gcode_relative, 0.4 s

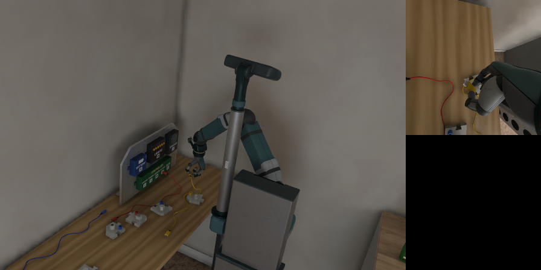R 258 510 949, -43 42 -80, 57 -56 -60, 5, tips 16 32 108, 18 60 110, 7 45 63. Base. Camera -1308 -301 2020, 82 40 -42, 48 -87 11

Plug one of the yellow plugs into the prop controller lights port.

G91 G1 X0.0 Y0.0 Z0.0 A0.0 B0.0 C0.0 S0.0
M100 (base) -67.6 0.0 -0.1
